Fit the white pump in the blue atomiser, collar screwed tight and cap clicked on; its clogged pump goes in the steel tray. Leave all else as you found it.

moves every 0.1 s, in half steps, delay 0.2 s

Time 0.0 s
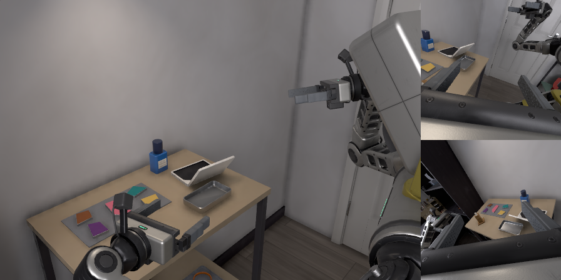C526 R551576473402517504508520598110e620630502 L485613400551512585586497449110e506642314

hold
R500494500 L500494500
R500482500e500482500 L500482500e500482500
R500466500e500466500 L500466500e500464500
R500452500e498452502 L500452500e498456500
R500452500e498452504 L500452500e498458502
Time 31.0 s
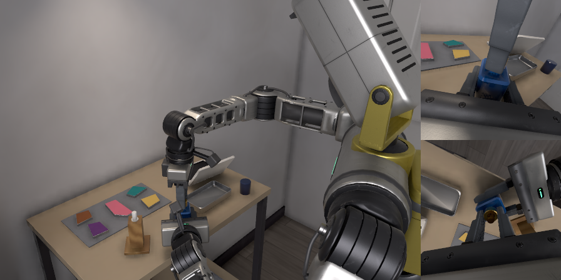C526 R482640443500600500511500401023e536587490 L481649449486517598599500514040e518653331

R500494500
hold
hold
hold
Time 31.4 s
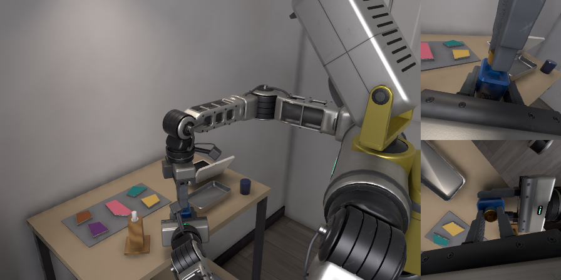C526 R482639443500600500529500404023e536587490 L481649449486517598599500514040e518653331

R500480500
R498458502500504500500
R495450510500524500500
R490458517500546500500
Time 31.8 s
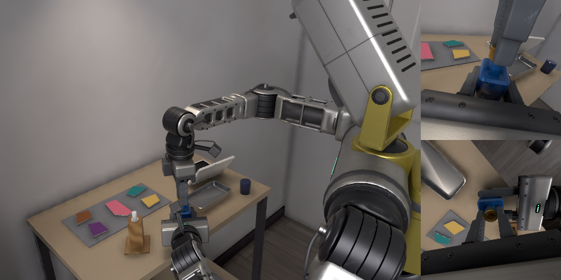C526 R481634443500600500528500404023e536585489 L481649449486517598599500514040e518653331

R483482528500566500500
R478508534500578500500
R478528536500582500500
R481538532500584500500
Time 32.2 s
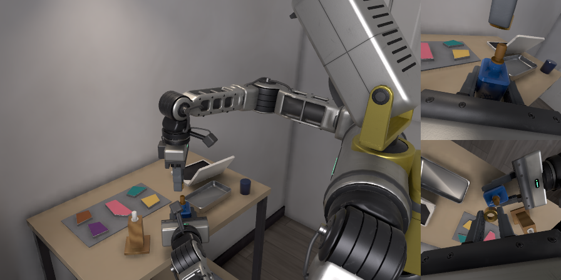C526 R477631449500600500474500403023e536582490 L481649449486517598599500514040e518653331

R483542526500586500500
R486544521502586500500
R490548517502584500500
R493548513500584502500
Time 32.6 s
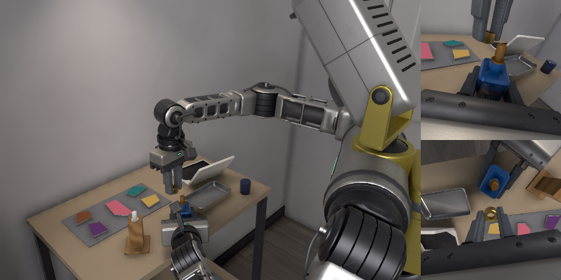C526 R474640455501600500421501439023e536587490 L481649449486517598599500514040e518653331

R493550513500584502500
R493550509500576500500
R495548506500550500500
R498546504500524500500
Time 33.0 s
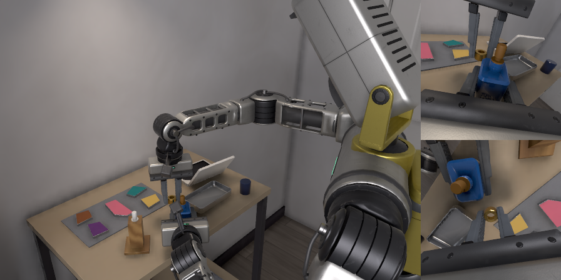C526 R473650457500600500401500488023e537592490 L481649449486517598599500514040e518653331

R500536502500510500500
R500526500
R500514500
hold
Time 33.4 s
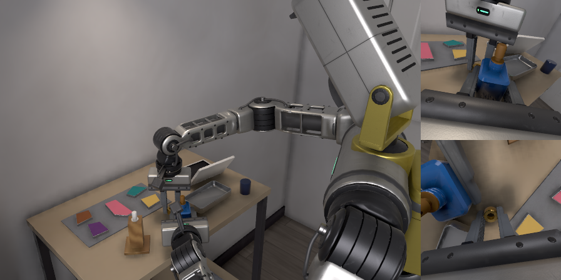C526 R472658458500600500400500500023e537596489 L481649449486517598599500514040e518653331

hold
R500500500500500500515
hold
hold
hold
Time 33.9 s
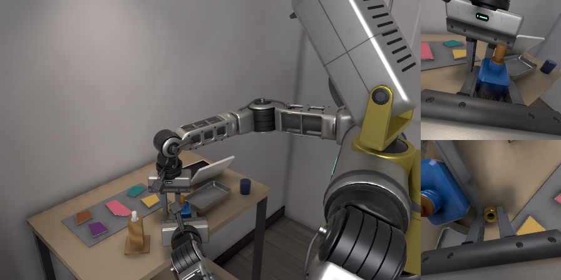C526 R472658458500600500400500499038e537597489 L481649449486517598599500514040e518653331

R500496500
R500474500
R500448498498502500500
R504424496492512501500
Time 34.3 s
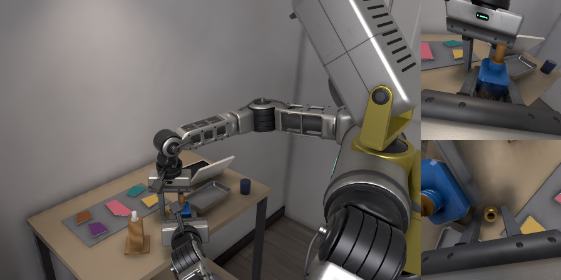C526 R472656458500600500400500499038e537595490 L481649449486517598599500514040e518653331

R509414493482526502500
R513420487472540503500e528472537
R516434484465550506494e538486544
R520442482465556510500
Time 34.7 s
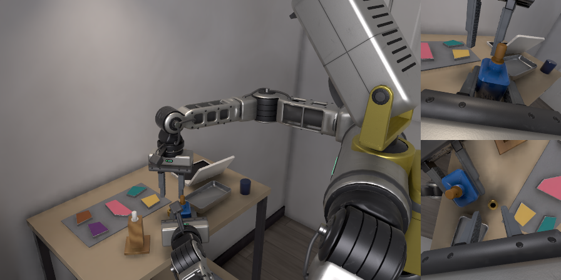C526 R475637455496599484403500523038e540589495 L481649449486517598599500514040e518653331

R524448478464556514500
R531458473466556519500
R533470471467556523500
R527494469471556525500
